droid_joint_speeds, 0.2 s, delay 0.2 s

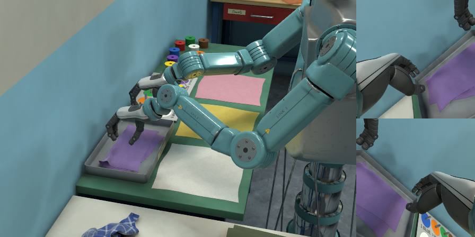R joints 40 13 -48 86 -6 -67 52, 591 -88 109, 26 -1 -97, 97 -4 26, 35, tips 15 22 125, 22 72 125, 4 72 125. L joints 36 11 -38 85 -2 -61 37, 602 105 108, 25 -1 -97, -97 6 -25, 35, tips 15 -22 124, 21 -72 125, 4 -72 126. Torso joints 390. Base. Camera 229 1361 917, 15 -86 -49, -98 -18 2

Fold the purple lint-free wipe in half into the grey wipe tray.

[0.02, 0.09, -0.05, -0.02, 0.29, 0.20, -0.27, 0.61, 0.000, 0.000, 0.000, 0.000, 0.000, 0.000, 0.000, 0.007, 0.000, 0.00, 0.03, -0.01, -0.06, 0.11, 0.07, -0.09, 0.60, 0.000, 0.000, 0.000, 0.000, -0.005, 0.000, 0.000, -0.005, 0.000, 0.000, 0.000, 0.000, 0.00]
